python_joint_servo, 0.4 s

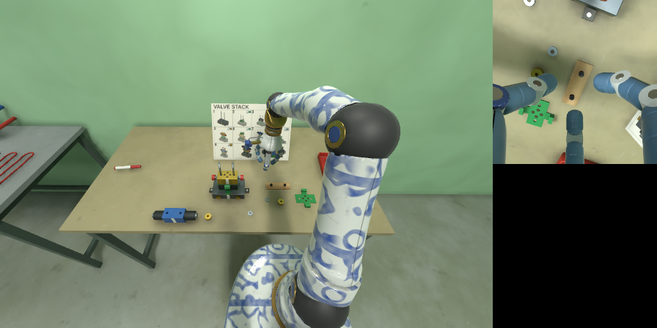R joints 12 25 24 94 -6 67 24, 508 69 194, -9 7 -99, 98 -18 -10, 40, tips 0 -28 146, 25 14 146, -24 14 146. Torso joints 569. Base. Head 0 48. Camera 19 152 731, 67 0 -74, 0 -100 0
arm.servo_j([0.213, 0.442, 0.425, 1.643, -0.100, 1.165, 0.412])
arm.gripper.move(0.040)
arm.move_thumb(0.000, -0.028, 0.146)
arm.move_index(0.025, 0.014, 0.146)
arm.move_middle(-0.024, 0.014, 0.146)
torso.move(0.569)
base.move(0.000, 0.000, 0.000)
head.move(0.001, 0.839)

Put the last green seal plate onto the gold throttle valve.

arm.servo_j([0.380, 0.497, 0.369, 1.726, -0.079, 1.047, 0.293])
arm.gripper.move(0.000)
arm.move_thumb(0.000, -0.007, 0.138)
arm.move_index(0.000, 0.000, 0.134)
arm.move_middle(0.001, -0.001, 0.134)
